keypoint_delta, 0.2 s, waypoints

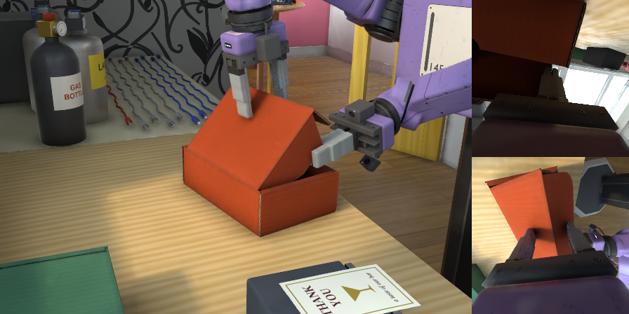R 45 228 848, 16 98 10, 82 -18 54, 63. L 125 289 762, -79 24 -56, 58 4 -81, 2. Base. Camera 1119, 0 36 93, 100 0 0

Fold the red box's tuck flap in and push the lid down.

R504515502473494485475514486 L499497501499502503504503496 B500500501
